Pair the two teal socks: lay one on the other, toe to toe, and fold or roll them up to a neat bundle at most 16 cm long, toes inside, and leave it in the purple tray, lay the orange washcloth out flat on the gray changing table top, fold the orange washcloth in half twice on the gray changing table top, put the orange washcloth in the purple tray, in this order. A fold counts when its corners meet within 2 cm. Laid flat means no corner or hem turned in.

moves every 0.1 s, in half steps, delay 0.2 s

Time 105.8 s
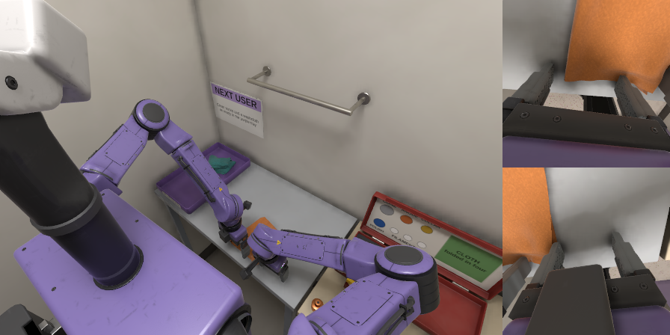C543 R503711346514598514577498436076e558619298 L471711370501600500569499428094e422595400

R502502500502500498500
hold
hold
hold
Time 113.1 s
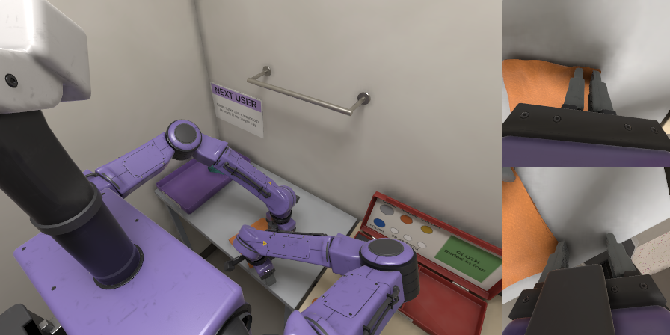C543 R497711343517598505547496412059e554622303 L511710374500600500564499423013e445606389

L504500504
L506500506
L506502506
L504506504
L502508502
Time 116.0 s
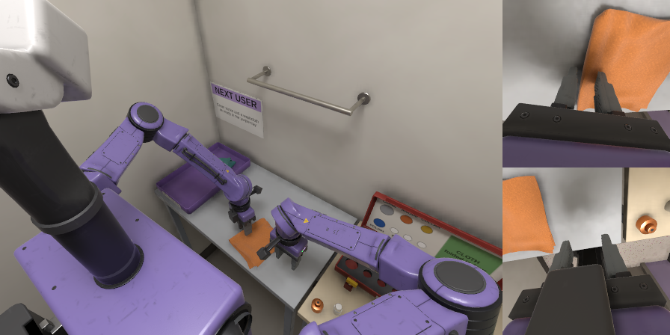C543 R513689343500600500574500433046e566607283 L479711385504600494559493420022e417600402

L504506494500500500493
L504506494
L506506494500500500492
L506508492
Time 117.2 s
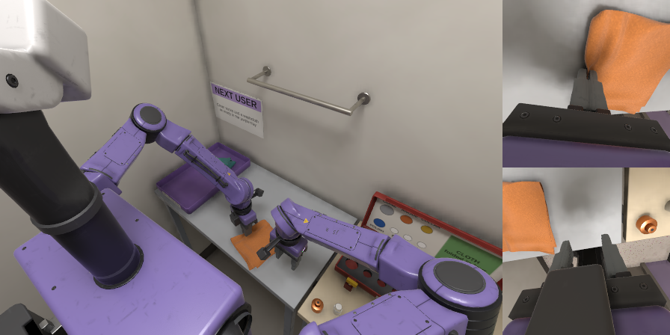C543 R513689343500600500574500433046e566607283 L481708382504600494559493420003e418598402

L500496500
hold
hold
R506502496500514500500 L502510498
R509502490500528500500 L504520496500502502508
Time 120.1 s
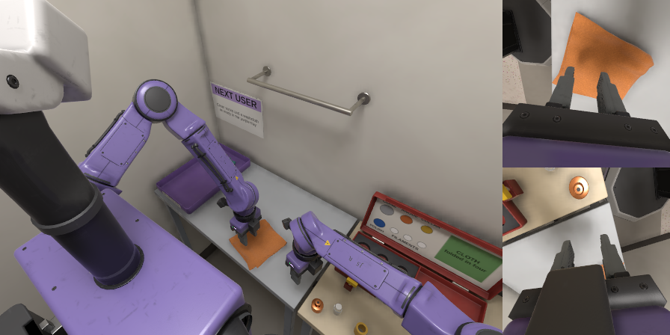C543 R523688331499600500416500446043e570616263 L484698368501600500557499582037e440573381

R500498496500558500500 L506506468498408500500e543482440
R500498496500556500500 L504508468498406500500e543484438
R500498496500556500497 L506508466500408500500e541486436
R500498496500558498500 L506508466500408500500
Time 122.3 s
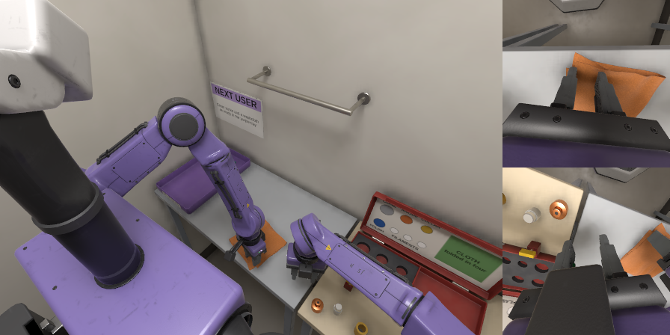C543 R523687329500600501402500520040e570620260 L487711356500600500440500580023e456578366

L496502504500500500490e493506516
L496502506500500500495e491506516
L494502506e491506516
L494502506e491506516
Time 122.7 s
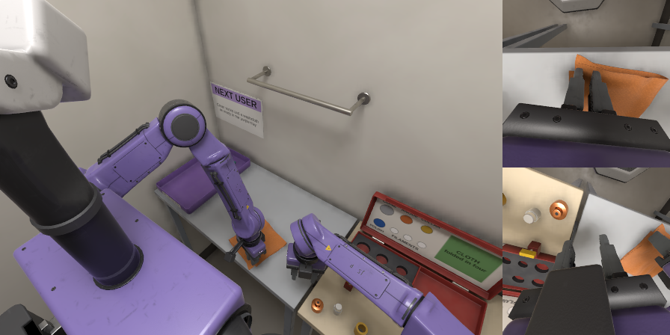C543 R523687329500600501402500520040e570620260 L486711356500600500440500580007e455579369

L494502506500500500495
L494500506
L496482504
L498466502
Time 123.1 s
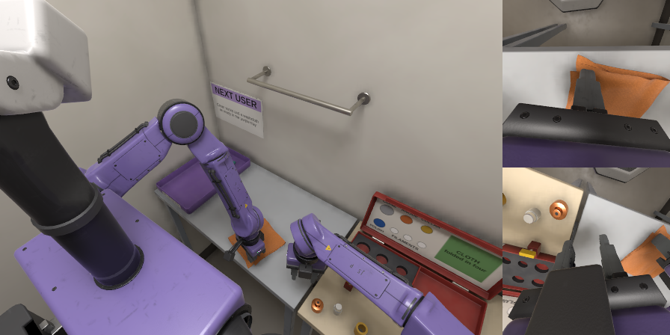C543 R523687329500600501402500520040e570620260 L486711357500600500440500580000e454579371

L500466500
hold
hold
hold
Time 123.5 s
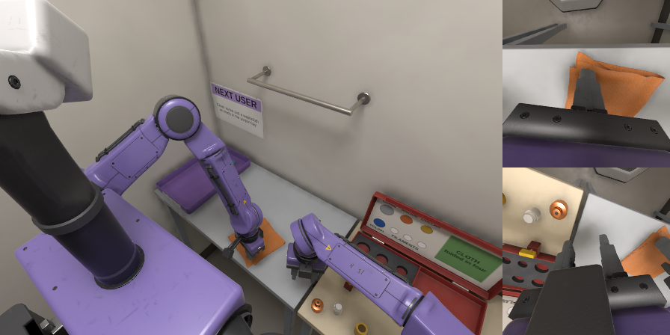C543 R523687329500600501402500520040e570620260 L485707357500600500440500580000e452576371

hold
L496500504500500500521
L492500508500500500540
L489502513500500500524
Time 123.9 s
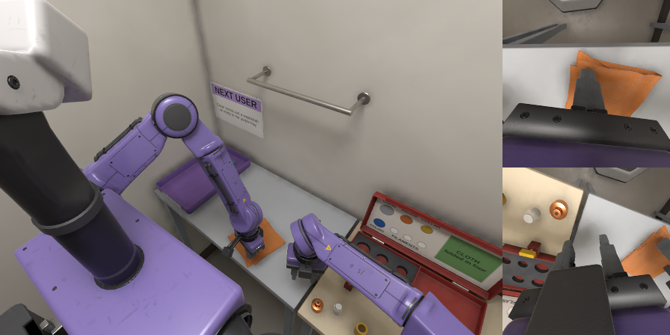C543 R523687329500600501402500520040e570620260 L485706357500600500440500580018e451576372

L489506513
L493520510
L496534506500500500497
L500534502
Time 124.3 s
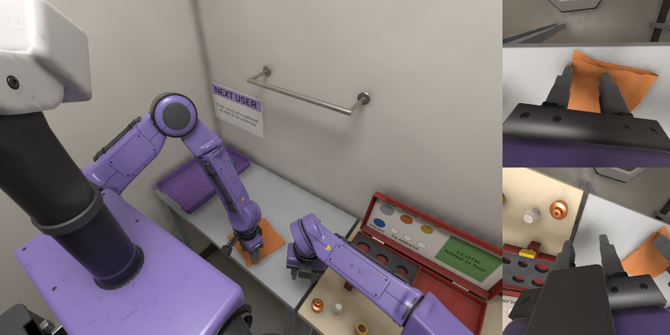C543 R523687329500600501402500520040e570620260 L484707359500600500440500580042e451576372

L500524500500500500490
L498510502
L496504502500500500490
L496506504
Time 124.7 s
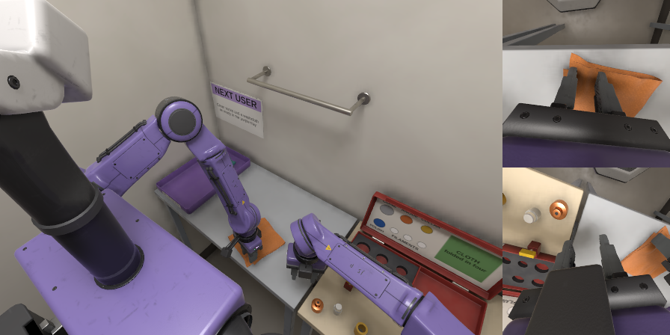C543 R523687329500600501402500520040e570620260 L484711360500600500440500580029e453579372

L496506506500500502490
L494504506
L494504506500500500495
L494504506500500500495
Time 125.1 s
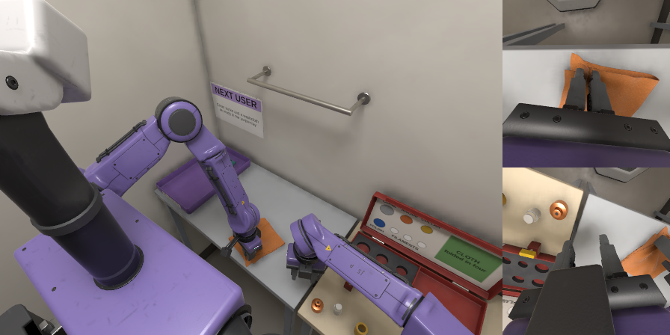C543 R523687329500600501402500520040e570620260 L483711360500600500440500580010e453579372

L494502506
L496486504e487490511
L496470504
L498468502
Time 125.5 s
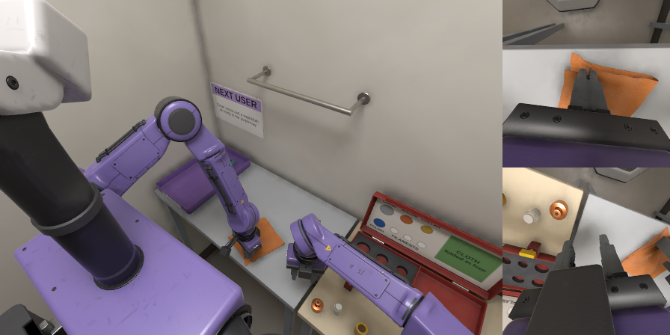C543 R523687329500600501402500520040e570620260 L482711361500600500440500580003e452579373

hold
hold
hold
hold
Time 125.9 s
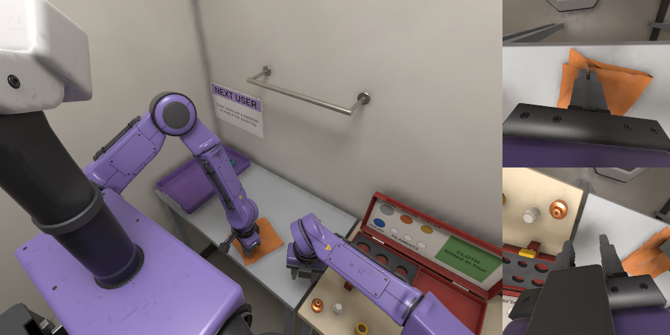C543 R523687329500600501402500520040e570620260 L482707361500600500440500580003e449576374

L500498500
R496500502500502500497 L500494502498502500500
R479500513500516500497 L505476516488516499500
R455502528498532498500 L510456534478534497500
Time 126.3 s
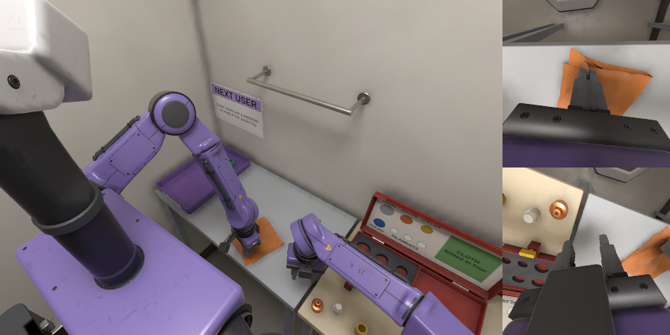C543 R523687329500600501402500520040e570620260 L482707361500600500440500580003e449576374

R432506546498546498500e482536585 L515450555466550494500
R417510556498556498497 L516460573460560492500
R411518561498560498500 L514482577455562488500
R411524559498562498500 L514504575457560486500
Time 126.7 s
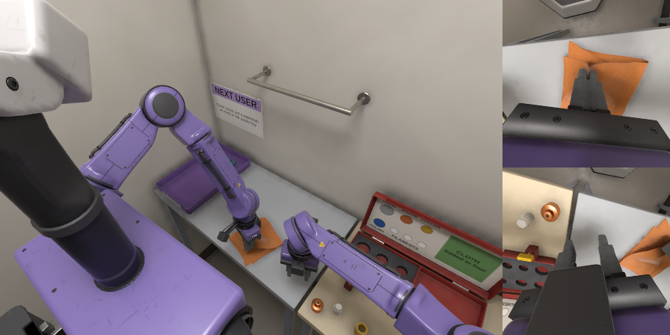C543 R517688333501600500407501536034e568624271 L484701366501599489455510589003e432581391

R415534554498560498500 L513524565461554484500
R419540552500556498497 L511538558467546484500
R428548546500548498500 L508544546475534487500
R440554539500540498500 L506546536484522491500
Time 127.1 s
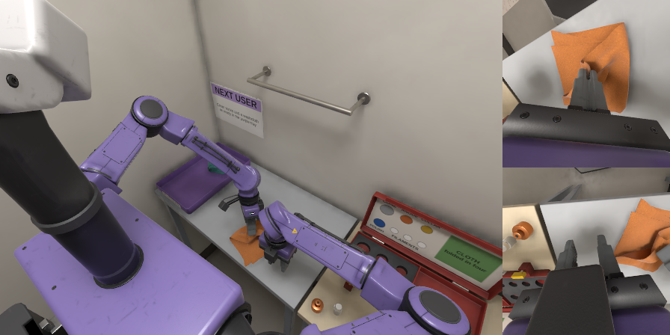C543 R503692343502600498424503564031e561631287 L487701377500594467485533593003e420599401

R453560530500532500500 L503544524492512494500
R463560522502526500500 L503540516
R477544513 L503528510
R486526509
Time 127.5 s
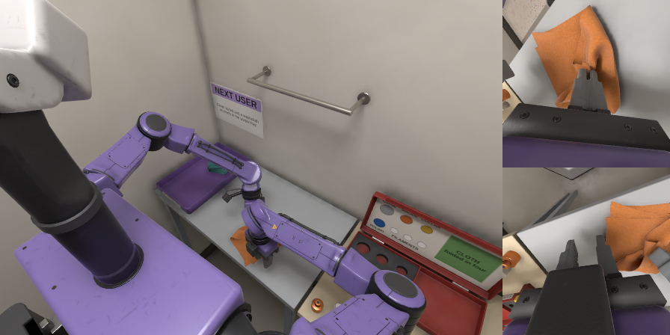C543 R493701349502600496441504581031e553639294 L487709383500591458499542591003e421608401

R494510504500504500500
hold
hold
R502500500500500500500
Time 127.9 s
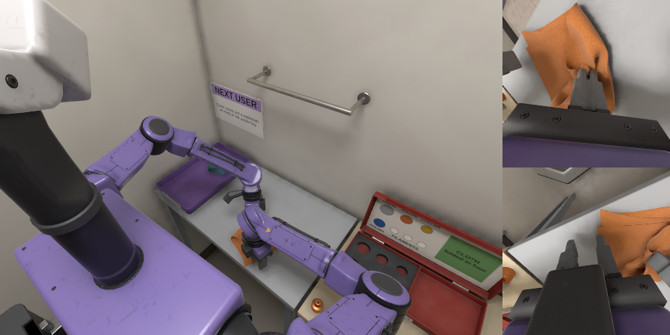C543 R491704350502600497444504583031e551641295 L487710384500591458500542591003e421610401

R500502498 L500504500
R490518493500508500500
R479534487498516498500
R479544487496516498500
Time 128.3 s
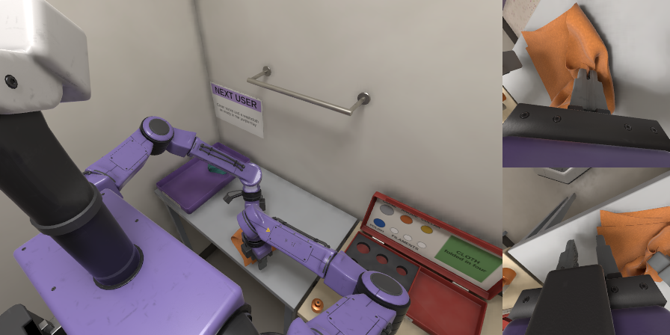C543 R491705350502600497445504583031e551641295 L487710384500591458500542591003e421610401

R486542491498512498500
R492528494
hold
R496506496
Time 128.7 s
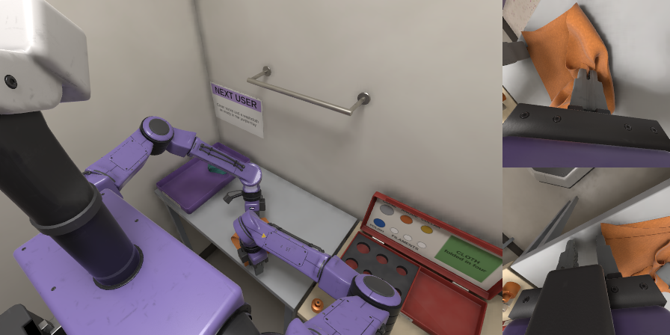C543 R488711348503600496452505587031e549645295 L487710384500591458500542591003e421610401

R494506494
R490506493
R488506493
R488506491
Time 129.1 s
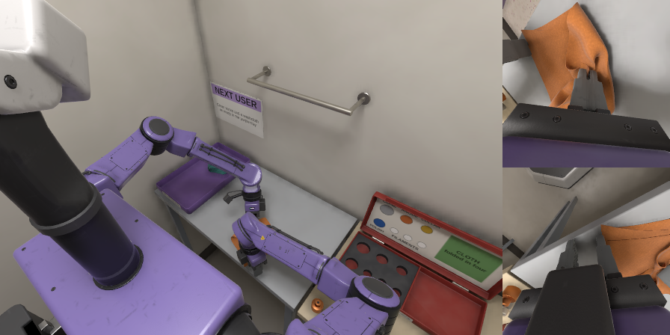C543 R488711348503600496452504588031e548645295 L487710384500591458500542591003e421610401

R488506491
R488506491
R488506491
R490506493
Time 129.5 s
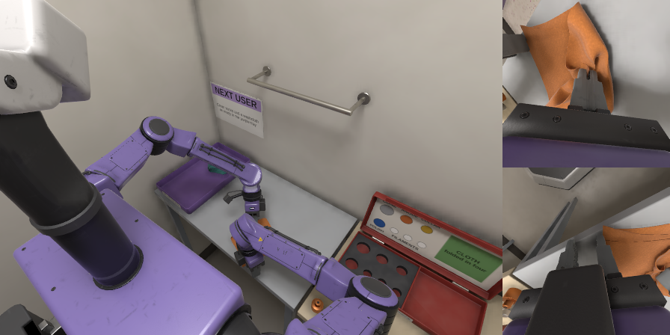C543 R486711347503600497452504588031e548646295 L487710384500591458500542591003e421610401

hold
hold
hold
hold
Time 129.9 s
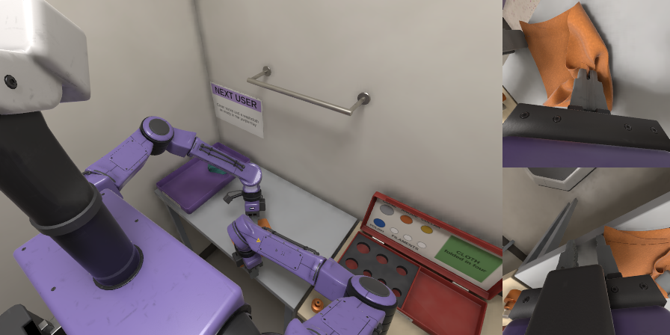C543 R485711346503600497452504588031e547646295 L487710384500591458500542591003e421610401

R498484502
R499462512500500502511
R500446534504500504500
R503444552508500506500e499484516
R502460546
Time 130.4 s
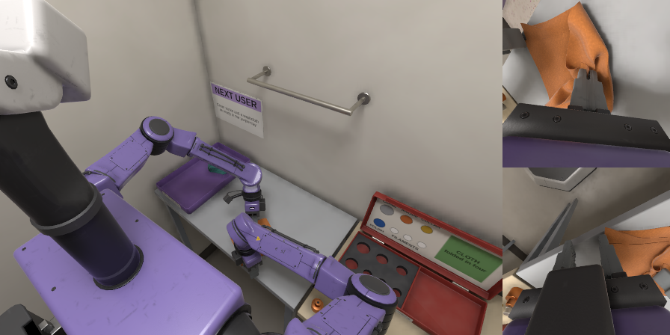C543 R484706349502600498452503588042e548644296 L487710384500591458500542591003e421610401

R502478530
hold
hold
hold
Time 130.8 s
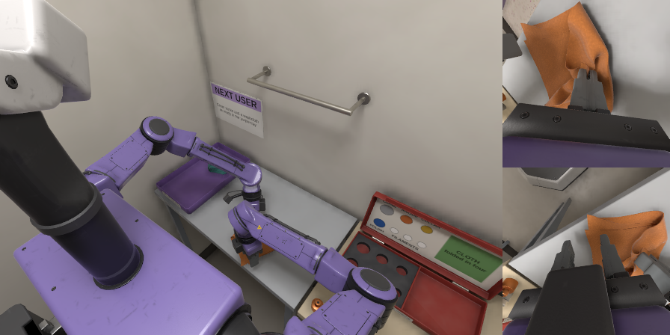C543 R485702354500600500452500588042e547643298 L487710384500591458500542591003e421609401

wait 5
R502502502
hold
hold
hold
R493518524500508500497
R486538545500516500497
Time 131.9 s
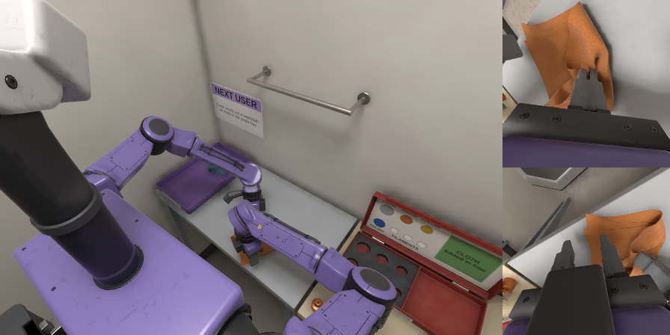C543 R485702354500600500452500588042e547643298 L488710384500591458500542591003e421610401

R484554549500516500500
R488558537500512500500
R495544518
R498528508500504500488
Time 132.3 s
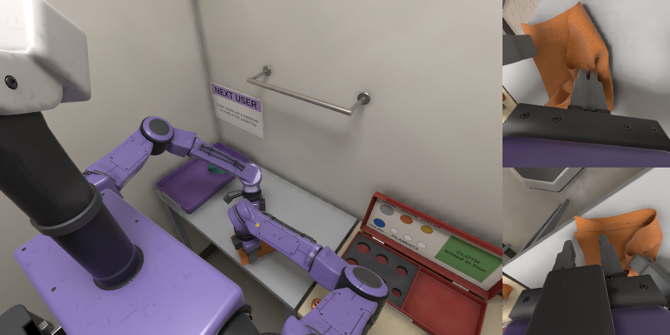C543 R483708359500600500458501591039e542646301 L487710384500591458500542591003e421609401

R498512506
R498508506500500500490
R497508510
R497508510500500500491
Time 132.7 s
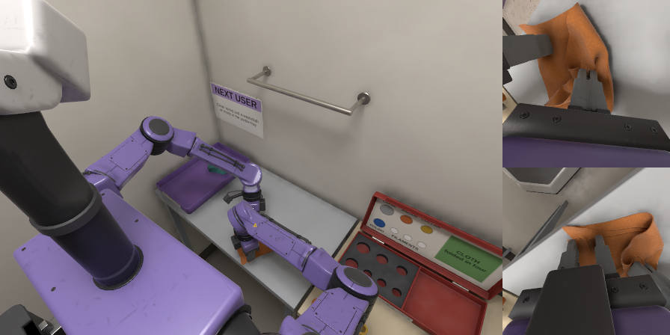C543 R482711361500600500460500592018e540647302 L487710384500591458500542591003e421610401

R497508510
R497508510500500500494
R497508512500500500494
R499506510
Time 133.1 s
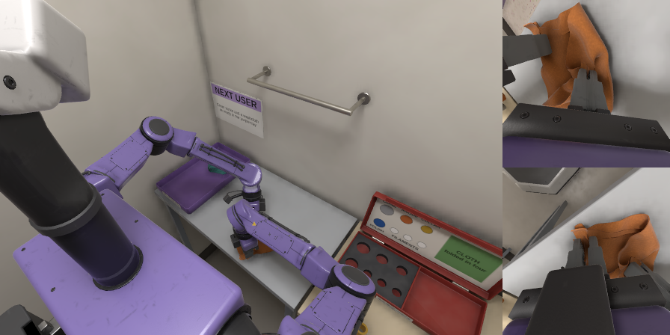C543 R482711362500600500460500592005e540647303 L487710384500591458500542591003e421610401

R500492506
R502476500
R504474498502500500490
hold
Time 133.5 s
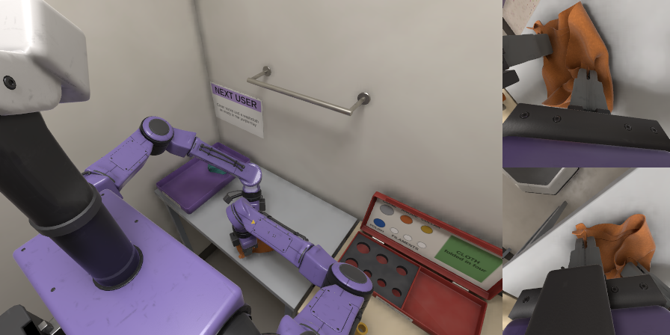C543 R481710363500600500460500591004e539647303 L488710384500591458500542591003e421610401

hold
hold
R500500500498500500500
hold
